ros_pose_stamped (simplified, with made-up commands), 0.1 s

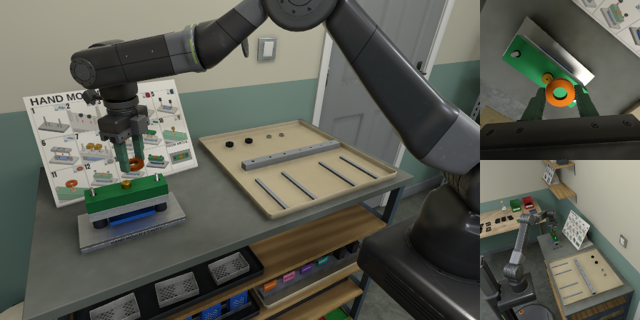R 522 518 167, 0 -1 -100, 72 -70 1, 45. Base. Camera -113 575 499, 77 -42 -48, -46 -89 3
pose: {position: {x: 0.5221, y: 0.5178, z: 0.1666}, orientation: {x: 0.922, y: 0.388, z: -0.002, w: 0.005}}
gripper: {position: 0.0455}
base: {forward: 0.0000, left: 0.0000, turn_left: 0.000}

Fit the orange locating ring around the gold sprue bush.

pose: {position: {x: 0.5130, y: 0.5436, z: 0.1503}, orientation: {x: 0.922, y: 0.388, z: -0.001, w: 0.003}}
gripper: {position: 0.0355}
base: {forward: -0.0001, left: 0.0000, turn_left: 0.000}
